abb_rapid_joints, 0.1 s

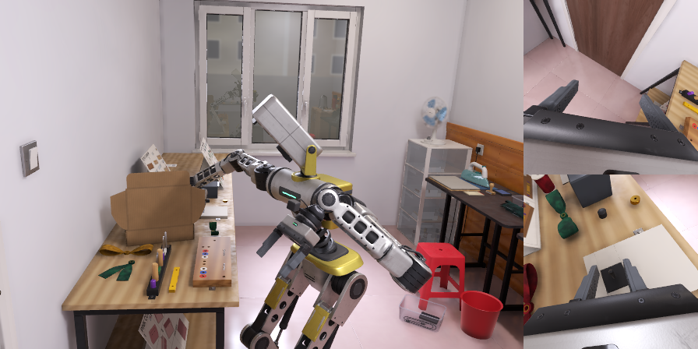R joints 80 105 -118 62 -120 63 109, 40 -830 64, -47 -54 -70, -75 66 -1, 44. L joints 29 72 6 133 -107 89 33, 420 317 316, 73 -10 -68, -14 -99 -1, 110. Torso joints 320. Base. Camera 1008 1076 800, -56 -78 -26, -82 58 3
T_ROB_R: MoveAbsJ [79.9,104.5,-118.4,61.8,-120.2,62.8,109.3], vmax, fine, tool0;
T_ROB_R: g_MoveTo 43.9;
T_ROB_L: MoveAbsJ [28.7,71.7,5.5,133.5,-107.5,88.8,33.3], vmax, fine, tool0;
T_ROB_L: g_MoveTo 110.0;
Set_torso [319.8];
Set_base [0.0,0.0,0.0];

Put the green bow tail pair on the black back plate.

T_ROB_R: MoveAbsJ [78.6,109.2,-107.4,65.8,-122.9,70.0,104.5], vmax, fine, tool0;
T_ROB_L: MoveAbsJ [28.6,71.7,5.6,133.5,-107.5,88.8,33.3], vmax, fine, tool0;
Set_base [0.0,0.1,0.0];
